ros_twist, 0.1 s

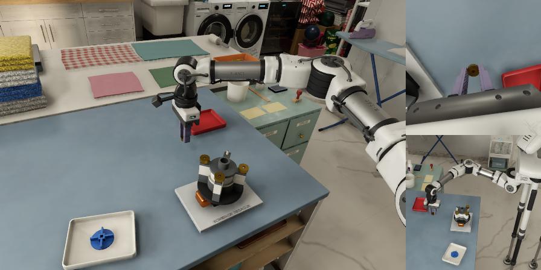R 805 191 69, -1 -1 -100, 100 -4 -1, 23. Base. Camera 189 476 582, 70 -40 -60, -45 -89 7

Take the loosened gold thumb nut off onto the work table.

twist: {linear: {x: 0.004, y: 0.003, z: -0.122}, angular: {x: 0.00, y: -0.04, z: -1.56}}
gripper: {position: 0.000}
cmd_vel: {linear: {x: 0.000, y: 0.000}, angular: {z: 0.00}}
